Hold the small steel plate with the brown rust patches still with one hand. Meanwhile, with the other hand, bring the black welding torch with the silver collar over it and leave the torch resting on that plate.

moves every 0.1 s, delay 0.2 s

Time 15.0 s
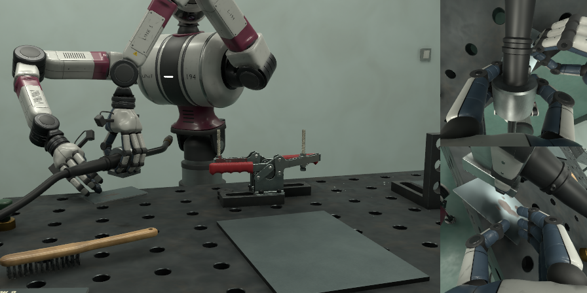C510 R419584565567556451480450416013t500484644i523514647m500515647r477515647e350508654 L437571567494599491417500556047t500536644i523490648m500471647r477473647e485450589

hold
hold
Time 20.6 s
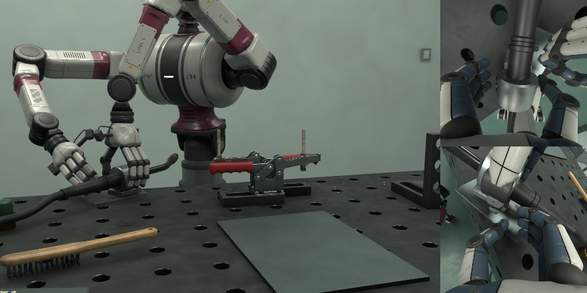C510 R417584566567556451481450416016t500481646i523515647m500515647r477515647e350508654 L437579565498599487418505557083t500552645i523451646m500451646r477451646e477455590

R474470519t500505498 L501462501e525481503
R474469519t500506498 L500462501e526482502
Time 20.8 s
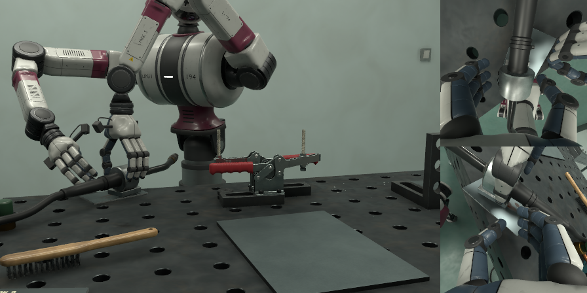C510 R413579569567556451480449416020t500477647i523515647m500515647r477515647e348505658 L437574566498599487418506557083t500551645i523451646m500451646r477451646e480452591

R476472517 L500467500e520486504
R481478513 L500475500501500500500
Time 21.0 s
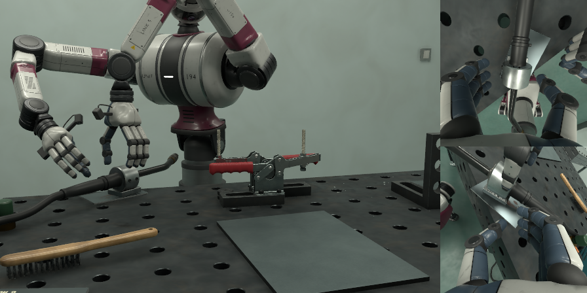C510 R408573574567556451480449416017t500480646i523515647m500515647r477515647e346500664 L437565566498599487418505557082t500551645i523451646m500451646r477451646e485448592

R487485510 L500483500
R492491505 L500490500
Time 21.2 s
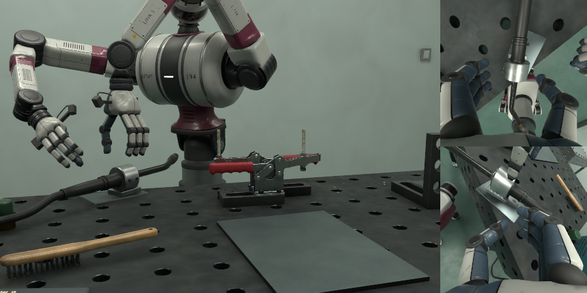C510 R403567577567556451480449416015t500482645i523515647m500515647r477515647e345496670 L437559566498599487418505557082t500550645i523451646m500451646r477451646e490445593

R496496502
L500499500
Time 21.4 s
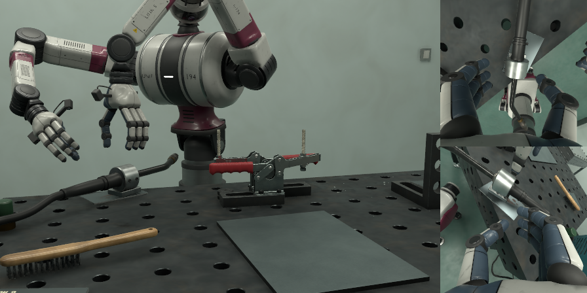C510 R401565579567556451480449416014t500483645i523515647m500515647r477515647e344493674 L437556566498599488418505557082t500550645i523451646m500451646r477451646e492443593

hold
hold
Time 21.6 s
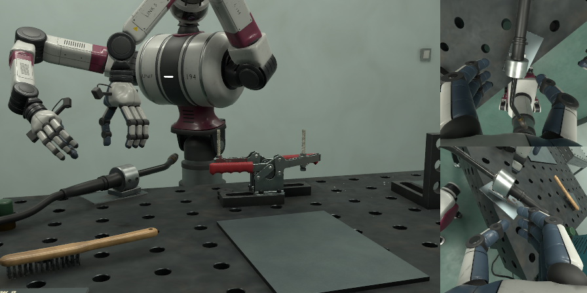C510 R400564579567556451481450416014t500483645i523515647m500515647r477515647e344493675 L437555566498599488418505557082t500550645i523451646m500451646r477451646e493443594

hold
hold
L500502500
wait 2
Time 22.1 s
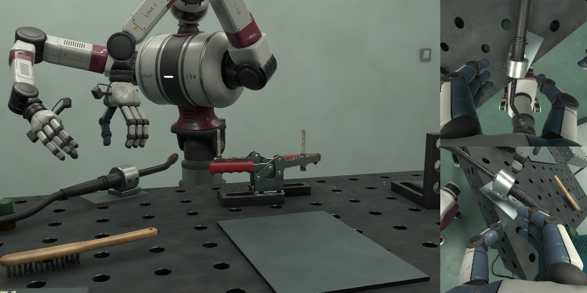C510 R400564579567556451481450416014t500483645i523515647m500515647r477515647e344493675 L437555566498599488418505557082t500550645i523451646m500451646r477451646e493443594

L500501500
hold
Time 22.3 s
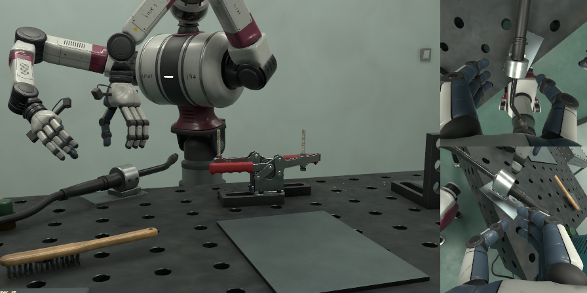C510 R400564579567556451481450416014t500483645i523515647m500515647r477515647e344493675 L437555566498599488418505557082t500550645i523451646m500451646r477451646e493443594

hold
hold
hold
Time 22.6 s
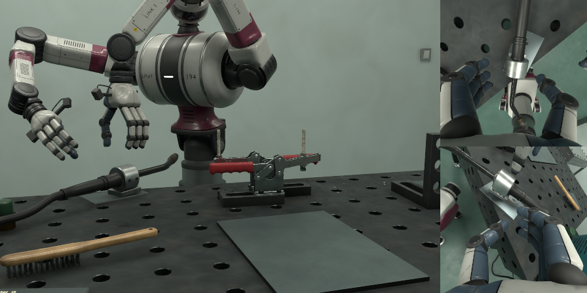C510 R400564579567556451481450416014t500483645i523515647m500515647r477515647e344493675 L437556566498599488418505557082t500550645i523451646m500451646r477451646e492443594

hold
hold
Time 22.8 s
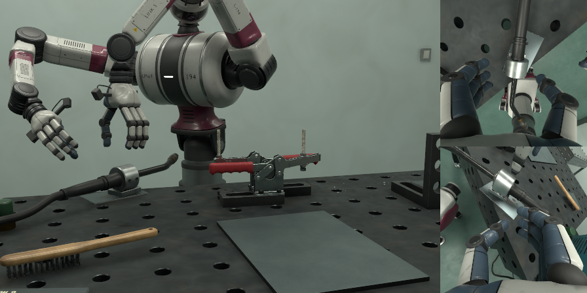C510 R400564579567556451481450416014t500483645i523515647m500515647r477515647e344493675 L437556566498599488418505557082t500550645i523451646m500451646r477451646e492443594

hold
hold
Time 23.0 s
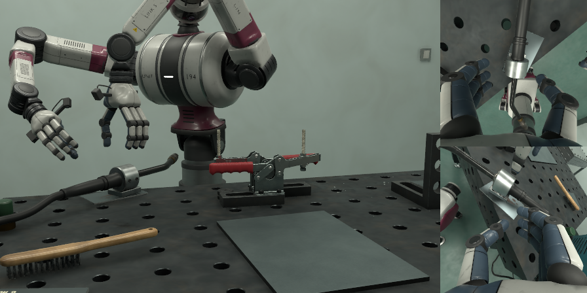C510 R400564579567556451481450416014t500483645i523515647m500515647r477515647e344493675 L437556566498599488418505557082t500550645i523451646m500451646r477451646e492443594

hold
hold
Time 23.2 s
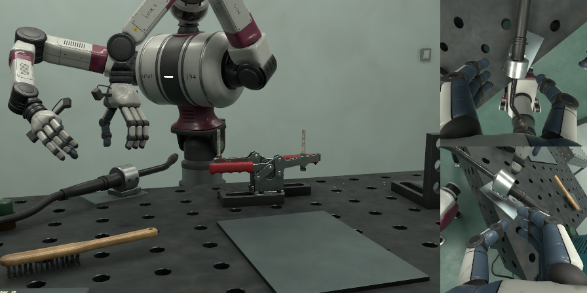C510 R400564579567556451481450416014t500483645i523515647m500515647r477515647e344493675 L437556566498599488418505557082t500550645i523451646m500451646r477451646e492443594

done
